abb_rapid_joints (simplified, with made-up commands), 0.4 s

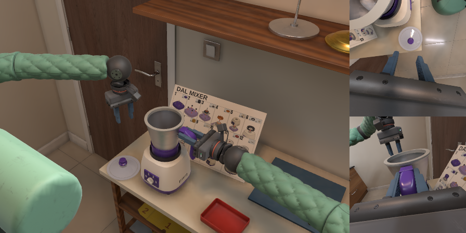R joints 92 40 -103 112 28 21 -123, 697 109 289, -1 100 0, 100 1 0, 29. L joints 119 66 -110 122 103 -89 -55, 631 346 285, 0 0 -100, -95 32 0, 42. Torso joints 694. Base. Camera -12 -413 1039, 62 50 -61, 63 -78 0
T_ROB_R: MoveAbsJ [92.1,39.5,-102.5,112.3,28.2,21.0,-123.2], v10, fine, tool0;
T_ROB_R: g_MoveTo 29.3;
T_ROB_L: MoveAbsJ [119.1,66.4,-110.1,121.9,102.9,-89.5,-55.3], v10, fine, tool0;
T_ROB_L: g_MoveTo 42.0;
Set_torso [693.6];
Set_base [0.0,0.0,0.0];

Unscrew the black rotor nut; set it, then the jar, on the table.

T_ROB_R: MoveAbsJ [92.1,39.5,-102.4,112.4,28.3,20.9,-123.2], v10, fine, tool0;
T_ROB_R: g_MoveTo 0.5;
T_ROB_L: MoveAbsJ [119.3,60.1,-104.4,118.0,107.7,-93.1,-101.5], v200, fine, tool0;
Set_torso [692.7];
Set_base [-0.2,0.2,0.0];
